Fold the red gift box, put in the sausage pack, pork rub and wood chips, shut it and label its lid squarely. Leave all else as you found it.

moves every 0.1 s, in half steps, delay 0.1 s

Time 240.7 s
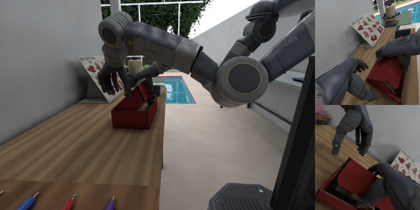C518 R479543416479598502403478511092t516494625i521602625m504602625r487602622l472602604e571538453 L469531392516596522568505427078t515500625i521407626m504407625r488406622l473407608e542515335

L565504491496514493500
L547518494
Ri500498500 L531524498
L526528498
R500496500i500499500 L524532499
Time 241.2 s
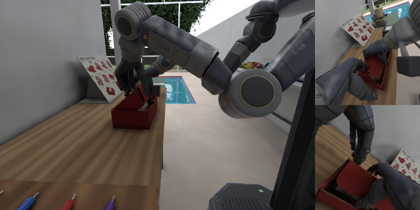C518 R480544416479598503403479511093t515493624i521601625m504601625r487602622l472602604e571538453 L484531389522596517561500421079t515500625i520405625m504406625r488406622l473407608e547521331

Ri500501500 L523534501
L517528500i501502500m500501500
L511516500
hold
Rt500505501 Lm500503500
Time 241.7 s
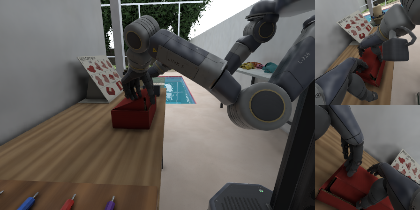C518 R480544415479598503403479511094t515492624i521601625m504601625r487602622l472602604e571538453 L488537388522596517561500421079t515500625i521407625m504405625r488406622l473407608e552527330

hold
R507490502 Lm500504501
R521478502 Lm501504501
R529462508500502503500 L504504502497500503500i500499500
R532444516501500504500t500498500 L508508503494500505500m501504500
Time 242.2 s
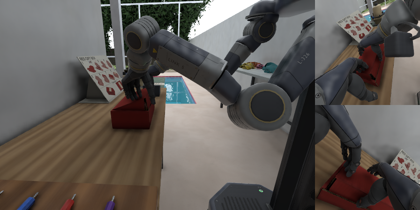C518 R481541416478598502403478511091t515496625i521601625m504601625r487602622l472602604e571538453 L489538388522596517561500421078t515500625i521407625m504405625r488406622l473407608e552527330

R532434531500500506500t500497500 L511512503491498508500
R531438548500500508500t500497500 L513514502491498511500
R528452556503500509500 L511514500491498511500m500503500
R524464552503500509500 L510514502490500510500
R517476536 L507514502490500510500
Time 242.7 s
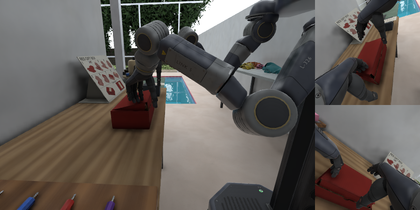C518 R489526425472596503405472511093t515493625i521601625m504601625r487602622l472601604e572539457 L490541389513598511562500422078t515500625i521406625m504407625r488406622l473407608e556530330

L507514502493500510500
R503498503 L506514500493500510500
L506514500493500510500
L506510500494500505500
hold
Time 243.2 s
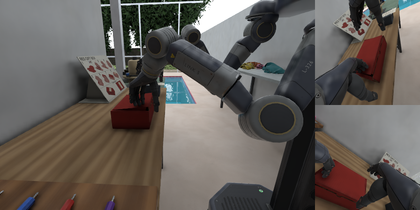C518 R491523430470595504405470511093t515493625i521601625m504601625r487602622l472601604e573540458 L491545389504600504562501422078t515500625i521406625m505408625r488406622l473407608e559534330

L503502500m499501501
hold
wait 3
R501498499
Lm500500499
L501500499499500501500
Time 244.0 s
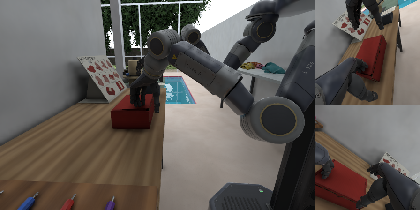C518 R491523430470595504405470511093t515493625i521601625m504601625r487602622l472601604e573539458 L492545389503600503562500422078t515500625i521406625m504408626r488406622l473407608e559534330

hold
L501500501500500500500
hold
L501506501m500499501
L503514500499500501500
L504520502499498501500
